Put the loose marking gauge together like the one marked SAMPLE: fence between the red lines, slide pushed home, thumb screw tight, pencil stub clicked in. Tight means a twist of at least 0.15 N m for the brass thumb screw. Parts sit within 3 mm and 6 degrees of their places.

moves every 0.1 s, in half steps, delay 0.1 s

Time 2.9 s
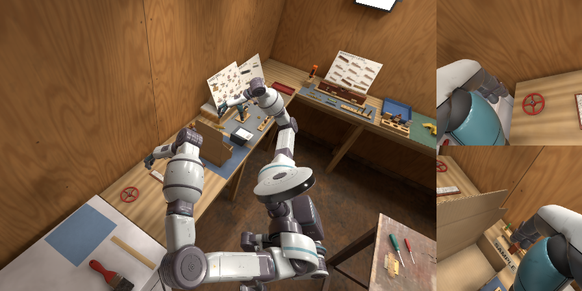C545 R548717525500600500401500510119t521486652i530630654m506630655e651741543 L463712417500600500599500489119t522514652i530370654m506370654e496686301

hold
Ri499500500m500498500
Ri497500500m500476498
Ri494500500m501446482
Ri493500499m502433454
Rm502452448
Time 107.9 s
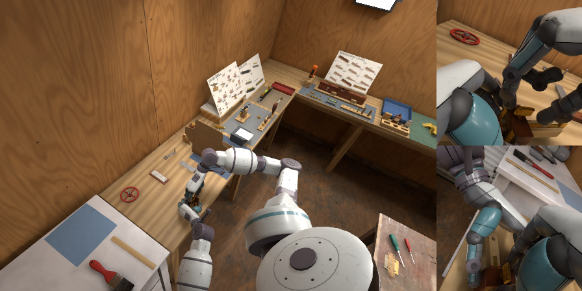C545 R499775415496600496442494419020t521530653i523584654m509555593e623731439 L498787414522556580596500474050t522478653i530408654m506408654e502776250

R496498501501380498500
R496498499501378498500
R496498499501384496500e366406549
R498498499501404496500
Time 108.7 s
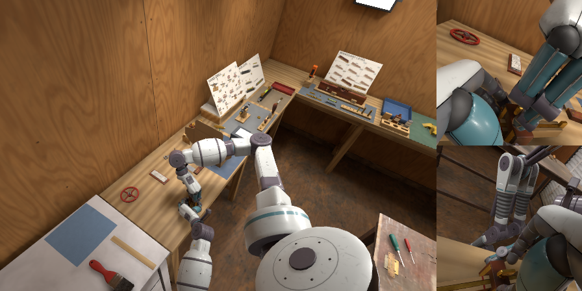C545 R498775414502600495565494424020t521530653i522586654m509555593e581706456 L498787414522556580596500474050t522478653i530408654m506408654e502776250

Lt503466491i499521495
hold
R501502498501504498500
R501502498503510499500
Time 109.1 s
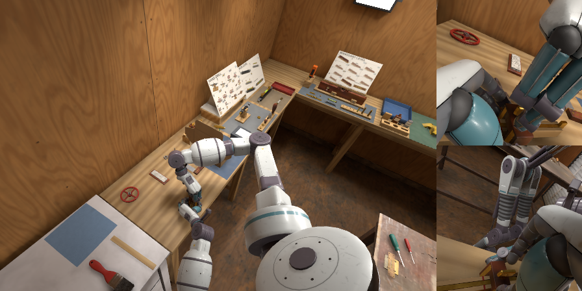C545 R498775414503600495566494425020t521530653i522586654m509555593e581705456 L498787414522556580596500474050t522478653i529408654m506408654e502776249

R501502498503512499500t500503500i500499500
Rt500507500i500495500
Rt500510500i501492500
Rt500509500i501490500
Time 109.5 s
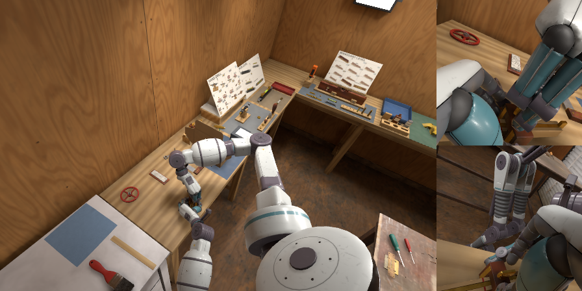C545 R499775414504600496561494421015t521534653i523583654m509555593e582706456 L498787414522556580596500474050t522478653i529408654m506408654e502776249

Rt501506499i501494499m500500498
Rt500498500i500501500m499500500
Rt500500501i500500501
Rt500503500i500497500m500499500
Rt502517495i503483495m500500497
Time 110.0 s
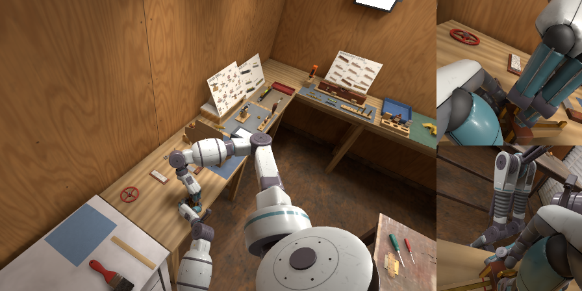C545 R499775414504600496561494421007t521539653i524578655m508555593e582706456 L498787414522556580596500474050t522478653i529408654m506408654e502776249

Rt500501500i500499500m501500500
R500500500500508500500t500504499i500497499m500501500
R500500500500524500500t501509497i501492497m500500496
R502502501500536500500t501509497i501492497m500500496e540528492
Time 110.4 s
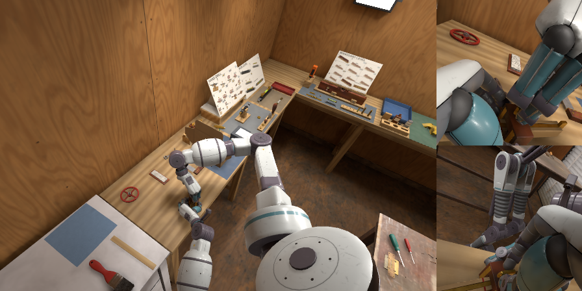C545 R498775414504600496560494420000t521544652i524572654m509555592e582707456 L498787414522556580596500474050t522478653i529408654m506408654e502776249

R501502503499540502500t501504499i500496499m500500496
R502500501499540502500t502504499m500500496
R500500500500542500500t503505499i501495499
R500502500500542500500m500500496e549528486
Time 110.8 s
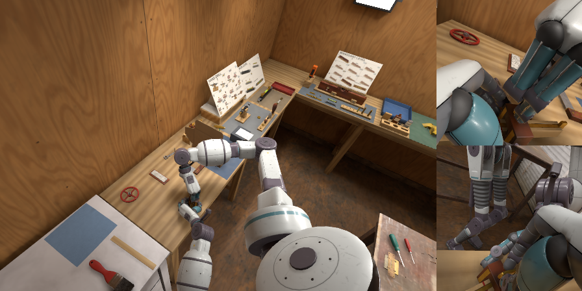C545 R499775414503600495538494408000t520545652i524572654m509555587e590713454 L498787414522556580596500473050t522478653i529408654m506408654e502776249

R499502502500540500500
R499502502501540503500t503505499i500497499m500500496
R500502500501542503500t503503499
R502502501499542502500t503502500i499499500m500501497
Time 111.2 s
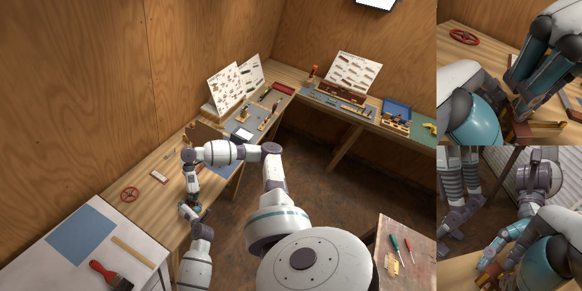C545 R498775414502600495511495401000t520545652i525571654m509555582e599718451 L498787414522556580596500473050t522478653i529408654m506408654e502776249

R502502501499540502500t503502500m500500499
R499502502499540502500t504502500i499500500m500500501e547522479
R499504502500542500500t504501500m500499503
R499504502500542500500t504500500i500501500m500500504
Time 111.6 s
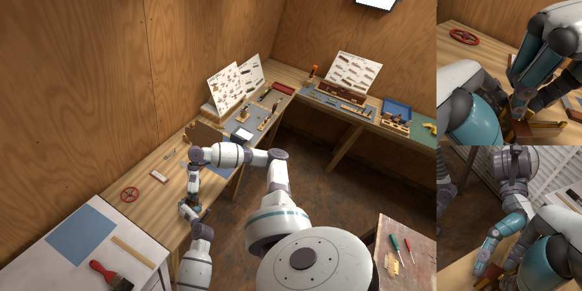C545 R499775414500600495483495402000t519544652i524572654m509555580e608724447 L498787414522556580596500473050t521478653i529408654m506408654e502776249

R500504500501542503500i500501500m500500504
R499502502501542503500t503500500i499502500m500500504
R501502503501542503500t504502500i499500500
R501502503499540502500t506505499i500497499m500499500e543512476
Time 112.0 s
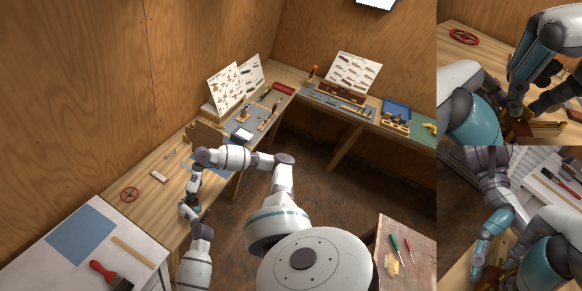C545 R499775414499600495455495411001t519543652i525573654m509555585e617729443 L498787414522556580596500473049t522478653i529408654m506408654e502776249

R499502502499540502500t506508499i500494499m500500497
R500502500499536502500m500500496
R500502500502526501500i500496499m500500496
R499504502502518501500t506505499i500498499m500500497
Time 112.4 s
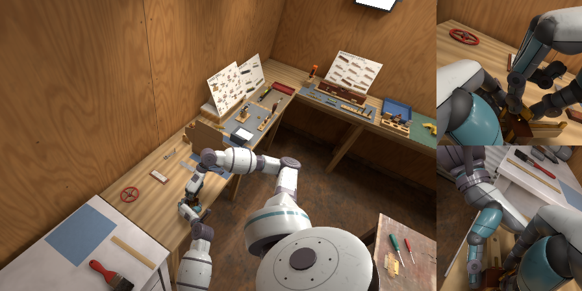C545 R499775414497600496432495427000t518543653i524572654m509555583e626731438 L498787414522556580596500473050t521478653i529408654m506408654e502776249

R499504502500514500500t506504499i500499499m500501498
R499504502499514502500t505502499i499500500m500501501
R499502502499514502500m500500503
R499502502502516501500t505502500m500499504
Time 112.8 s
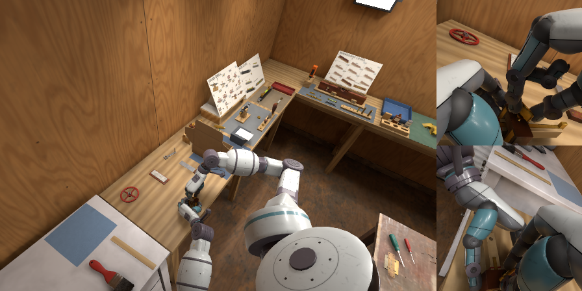C545 R499775414497600496426495433001t518543653i525573654m509555581e628732436 L498787414522556580596500473050t521478653i529408654m506407654e502776249

R499504502502516501500t504504500i500498500
R499504502500514500500m500501500
R499504502500514500500m500501499
R499504502500514500500t505503500
